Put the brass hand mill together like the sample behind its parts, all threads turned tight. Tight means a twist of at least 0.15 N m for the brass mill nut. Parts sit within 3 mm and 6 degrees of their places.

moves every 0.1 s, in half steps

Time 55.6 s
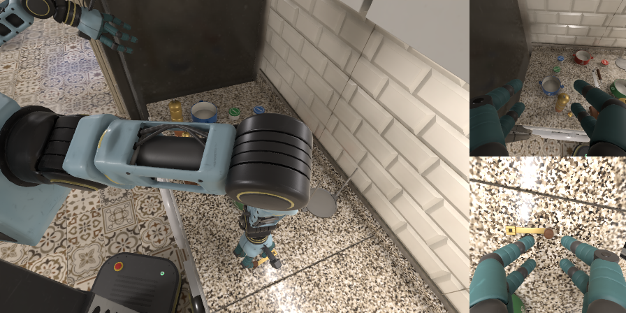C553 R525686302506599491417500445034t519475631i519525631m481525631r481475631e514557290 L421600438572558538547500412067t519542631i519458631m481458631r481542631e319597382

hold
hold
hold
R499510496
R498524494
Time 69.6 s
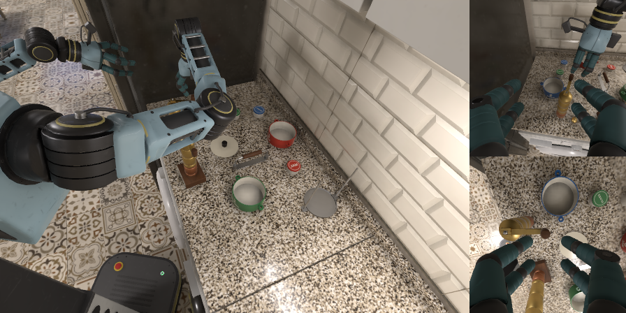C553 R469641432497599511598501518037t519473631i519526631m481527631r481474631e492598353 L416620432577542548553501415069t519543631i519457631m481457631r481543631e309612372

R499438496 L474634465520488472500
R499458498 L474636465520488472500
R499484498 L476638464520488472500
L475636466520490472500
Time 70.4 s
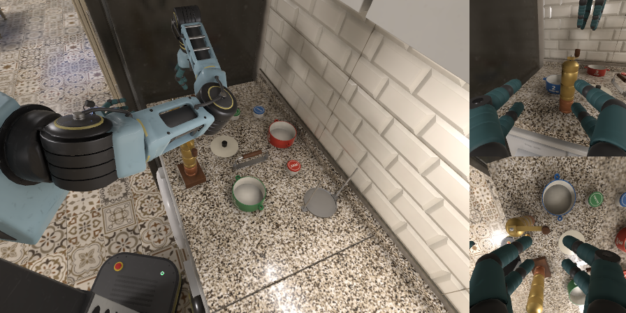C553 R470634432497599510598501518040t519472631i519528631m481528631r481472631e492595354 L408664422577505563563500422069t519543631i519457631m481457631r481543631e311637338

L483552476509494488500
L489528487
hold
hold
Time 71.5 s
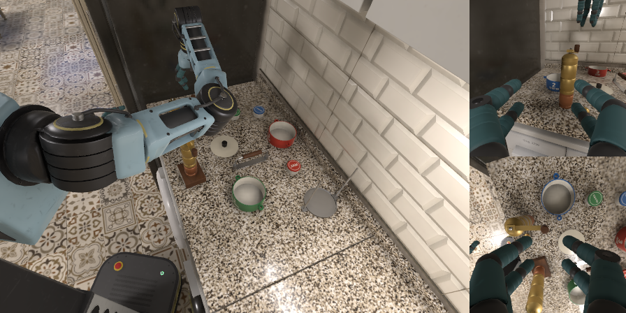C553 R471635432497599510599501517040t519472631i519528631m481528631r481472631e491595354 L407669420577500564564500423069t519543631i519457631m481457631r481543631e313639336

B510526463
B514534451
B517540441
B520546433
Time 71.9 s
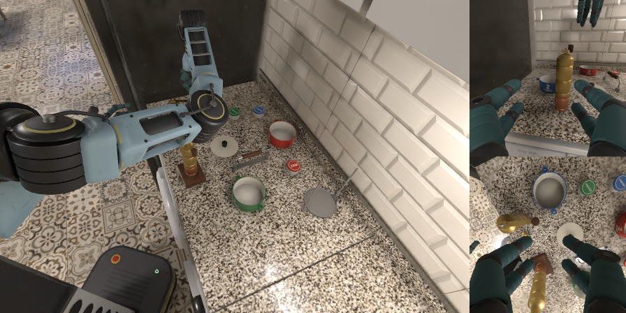C553 R475634427499599511600501504040t519472631i519528631m481528631r481472631e486595347 L411669424585500553553500415069t519543631i519457631m481457631r481543631e307639353

B522550427
B524552423
R497500499 B525553422
B524553423
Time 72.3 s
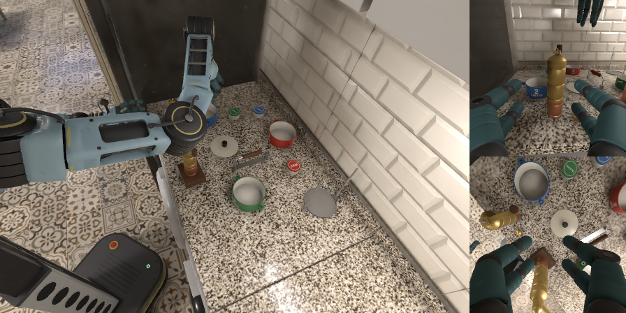C553 R483634417501599511598501482040t519472631i519528631m481528631r481472631e475595337 L419669429595500533533500405069t519543631i519457631m481457631r481543631e302639383

B523551425
B521547430
B519542437
B516537447
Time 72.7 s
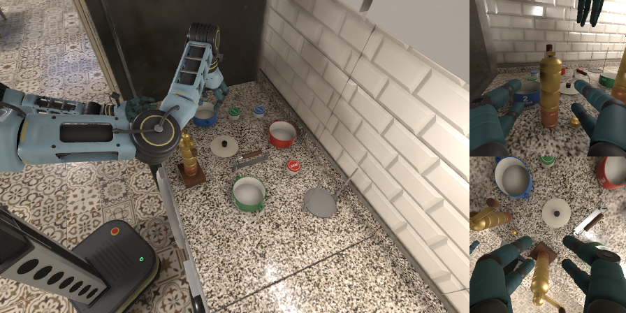C553 R487634408504599510592500462040t519472631i519528631m481528631r481472631e464595330 L427669432599500512512500401069t519543631i519457631m481457631r481543631e303639411

B512530457
B509521469
B505512482
hold
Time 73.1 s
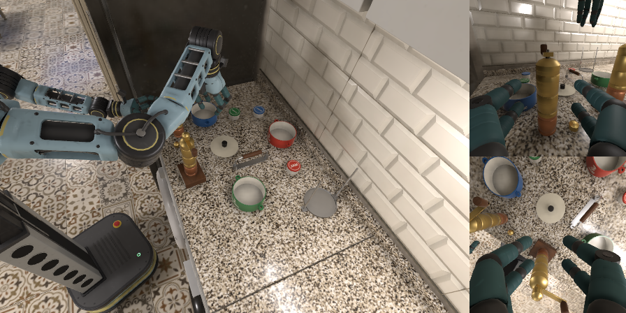C553 R489634403505599509588500453040t519472631i519528631m481528631r481472631e458595327 L431670433600500503503500400069t519543631i519457631m481457631r481543631e306639424

hold
hold
hold
hold
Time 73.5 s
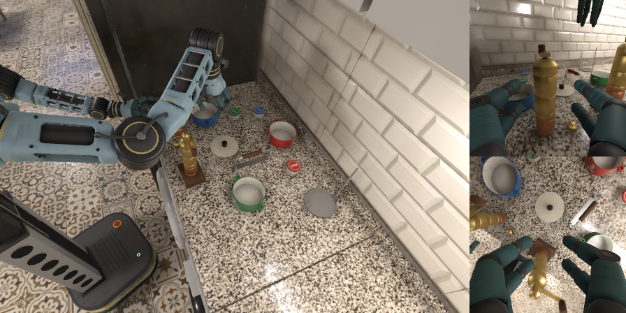C553 R489635402504599510588501453040t519472631i519528631m481528631r481472631e458595327 L432669432600500503503500400069t519543631i519457631m481457631r481543631e306639424

hold
hold
hold
hold
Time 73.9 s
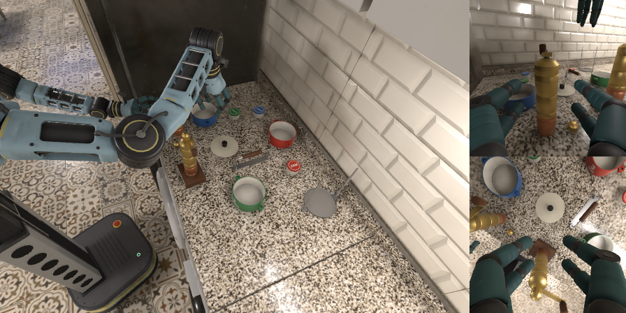C553 R489635403504599510588501453040t519472631i519528631m481528631r481472631e458595328 L432669432600500503503500400069t519543631i519457631m481457631r481543631e306639424

R484504502500514500500 L490490495t500499500i500501500m500501500r500499500
R469514507501532502500 L476480494
R451538511499556504500 L454478489
R443560512499574504500 L433482484
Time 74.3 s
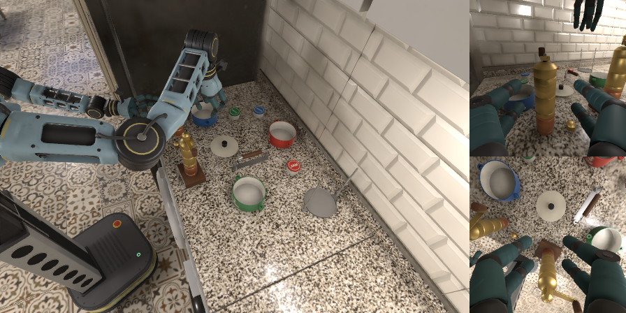C553 R485637403505599509579502439040t519472631i519528631m481528631r481472631e457597328 L428667431600501503503500400068t519542631i519458631m481458631r481542631e302639423

R439580514499586504500 L420494480
R439590514500592506500 L420506480
R440594515500596506500 L436516483
R442596515500598506500 L455520488
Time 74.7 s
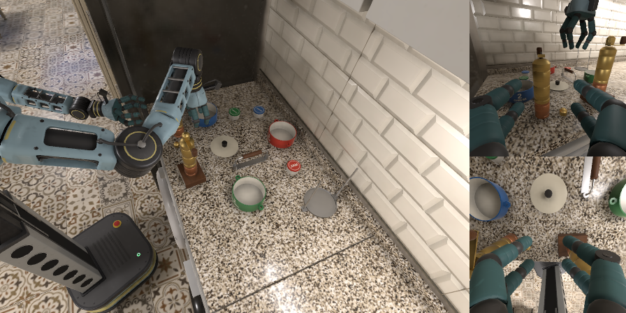C553 R475653406505600505536503407040t519472631i519528631m481528631r481472631e453606329 L415667428600501503503500400068t519542631i519458631m481458631r481542631e290637421

R443594514500598506500e461556521 L476514492
R443594512500596506500
R441594513500596506500
R439594514500596506500
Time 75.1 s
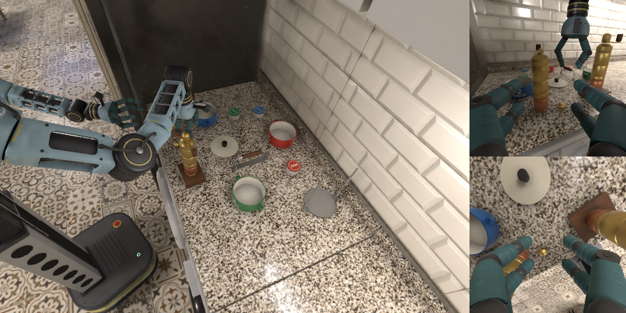C553 R465670408504600502477503403040t519472631i519528631m481528631r481472631e446615332 L412669427600500503503500400068t519542631i519458631m481458631r481542631e288636420

R439590514499594504500
R441582513499590504500
R446564511499574504500
R456544507499556504500
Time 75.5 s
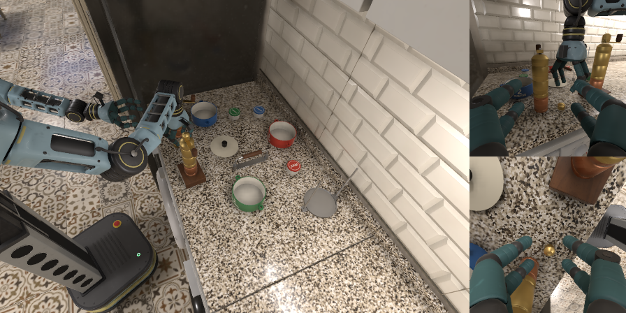C553 R454685411501600500430500429040t519472631i519528631m481528631r481472631e438623336 L412669427600500503503500400068t519542631i519458631m481458631r481542631e288636420

R472524504501532502500
hold
R497502499500504500500
R499498498
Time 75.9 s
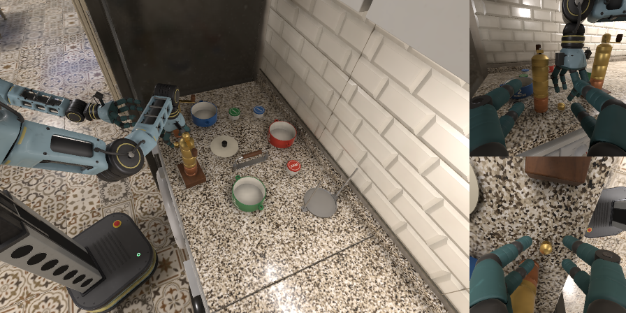C553 R451688412500600500420500440040t519472631i519528631m481528631r481472631e436624337 L412669427600500503503500400068t519542631i519458631m481458631r481542631e288636420

hold
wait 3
R501498497 L499500496
hold
hold
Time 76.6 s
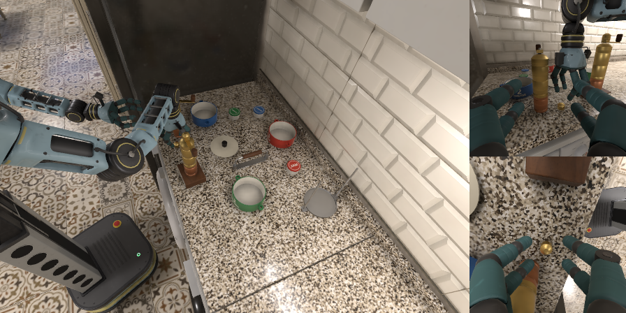C553 R451688412500600499420500440040t519472631i519528631m481528631r481472631e436624337 L412669427600500503503500400068t519542631i519458631m481458631r481542631e288636420

hold
R499512498
R499526498502500499500
R502542499
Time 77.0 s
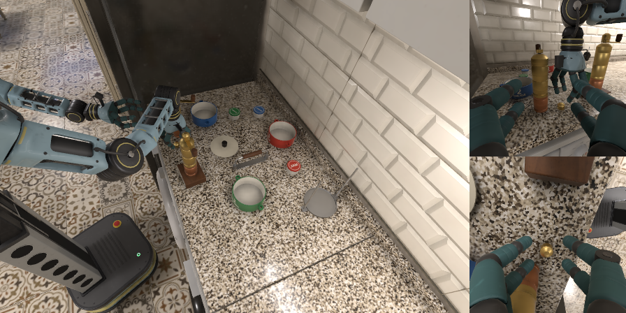C553 R451691412500600500420500440040t519472631i519528631m481528631r481472631e435624337 L412669427600500503503500400068t519542631i519458631m481458631r481542631e288636420

R502548499
R500546500
R499536498
R499522498
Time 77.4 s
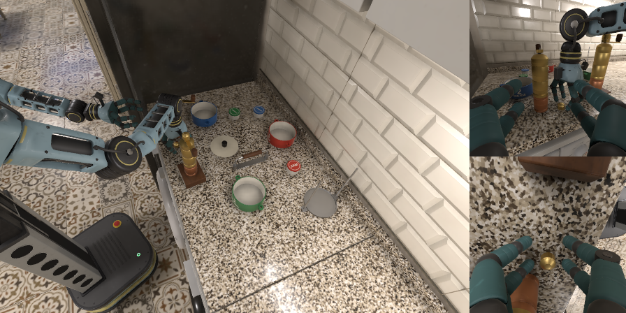C553 R452699412500600500420500440040t519472631i519528631m481528631r481472631e434625339 L412669427600500503503500400068t519542631i519458631m481458631r481542631e288636420

L499498498
hold
Rt500506500i500493500m500494500r500506500
Rt500503500i500495499m500497500r500504500
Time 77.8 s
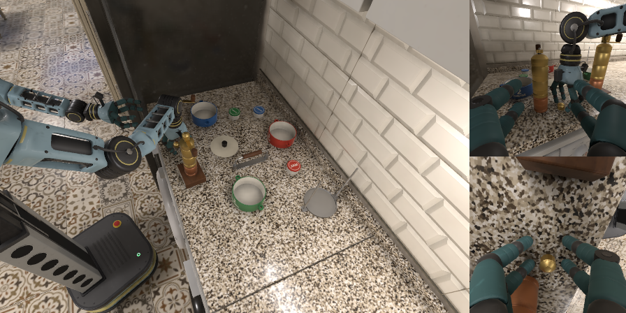C553 R452699412500600500420500440035t519474631i519525631m481526631r481474631e433625340 L412669427600500503503500400068t519542631i519458631m481458631r481542631e288636420

Rt500511497i500482495m500483496r500517496
Rt500505500i500494500m500496500r500505500
Rm500496501r500504501
Rt500502501i500501502m500503501r500497501
Rt500503499i500495498m500494498r500506498
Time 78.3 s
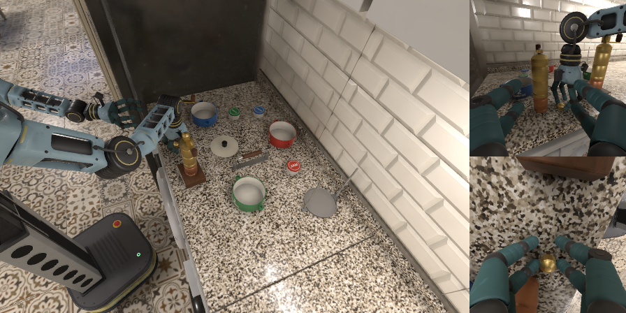C553 R452699412500600500420500440021t519481631i519518631m481520631r481481631e433625340 L412669427600500503503500400068t519542631i519458631m481458631r481542631e288637420

Rt500512495i500480491m500480492r500521491
Rt500521490i500468482m500467483r500533483
Rt500517492i500475486m500470485r500530485
Rt500507497i500489494m500474488r500525488
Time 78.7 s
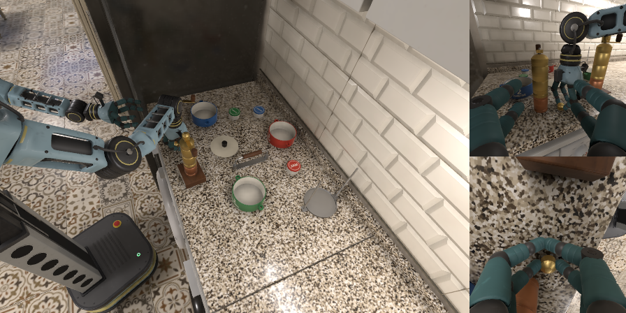C553 R452699412500600500420500440000t519491627i519502624m481517630r481484630e433625340 L412669427600500503503500400068t519542631i519458631m481458631r481542631e288637420

Rt500501500i500498499m500482493r500517493
Rt500494503i500507504m500492498r500508498
Rt500491503i500512505m500497500r500502500
hold
Rt500499500i500502501m500491497r500509497
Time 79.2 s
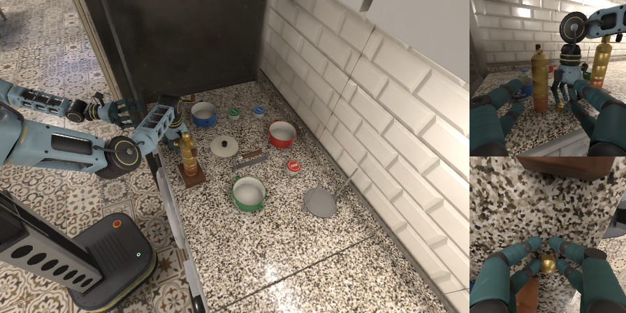C553 R452699412500600500420500440011t519484630i519511629m481519631r481482631e433625340 L412669427600500503503500400068t519542631i519458631m481458631r481542631e288636420

R497498497500496500500t500506498i500492497m500485495r500515495 L499496498t500501500i500499500m500499500r500501500
R493484492500480500500t500511496i500485493m500480491r500521491e502504489 L502482499
R488468485500458500500m500480491 L504464501
R483448476500432500500t500504499i500494497m500482493r500517493 L514440503
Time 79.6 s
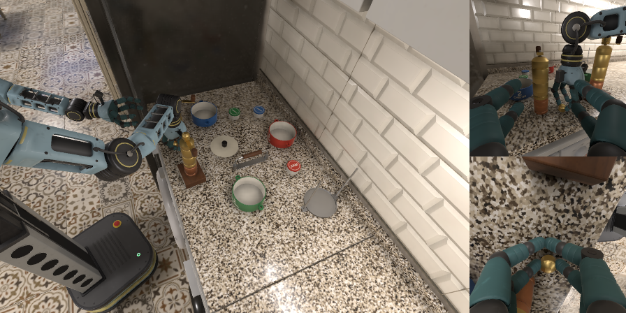C553 R451697411500600500427500432000t519490627i519503625m481517630r481483631e434626338 L413667427600500503503500400069t519543631i519457631m481457631r481542631e287636421

R478434474500412500500t500492504i500514506m500499501r500500501 L526428508
R475426471500400500500i500515506 L555448516
R473424473500396500500t500494503i500513505m500498501 L577484525
R470424477500396500500i500506502 L579528525500502500500
